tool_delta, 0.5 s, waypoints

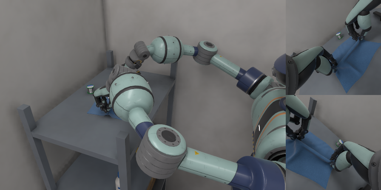R -109 504 866, -1 100 -2, -99 0 15, 0, tips 16 44 122, 23 56 125, 5 53 124, -10 43 56. L -141 502 710, 0 100 3, 85 1 -52, 0, tips 16 -47 122, 26 -56 126, 6 -48 122, -10 -43 55. Camera 911, 0 52 85, 100 0 0

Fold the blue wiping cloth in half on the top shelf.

R500501501t502519490i498487495m500490494r500500500 L500500500t502480490i495515494m500506496r500501501
